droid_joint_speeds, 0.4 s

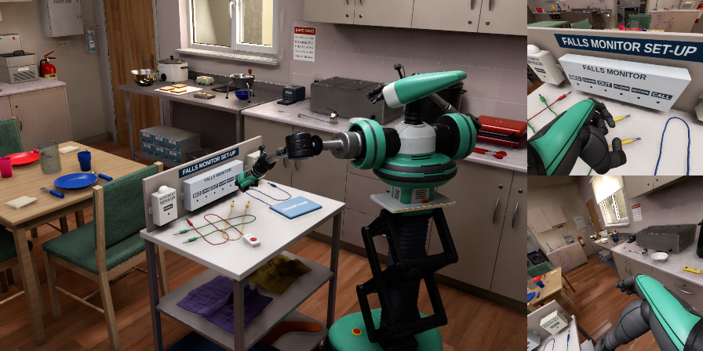R joints 81 49 -42 122 -114 75 -83, 487 -59 459, 22 76 -61, 97 -25 4, 96, tips 15 -12 123, 21 106 124, 4 106 125, -13 107 122, -28 104 102. L joints 65 112 -88 111 49 -33 114, 388 585 108, 47 -25 -85, -30 -95 11, 10, tips 17 -28 105, 18 -63 106, 6 -43 73, -10 -40 65, -21 -39 59. Torso joints 290. Base. Camera -1655 1120 998, 89 -27 -37, -28 -96 1

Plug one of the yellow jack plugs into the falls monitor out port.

[0.00, 0.00, 0.00, 0.00, 0.00, 0.00, 0.00, 0.00, 0.000, 0.000, 0.000, 0.000, 0.000, 0.000, 0.000, 0.000, 0.000, 0.000, 0.000, 0.000, 0.000, 0.000, 0.000, -0.10, -0.51, -0.10, -0.69, -0.20, 0.14, -0.04, 0.86, 0.000, 0.015, 0.007, -0.003, -0.023, 0.007, 0.000, 0.000, 0.007, 0.000, 0.000, 0.008, 0.000, 0.003, 0.005, 0.000, 0.000, 0.000, 0.000]
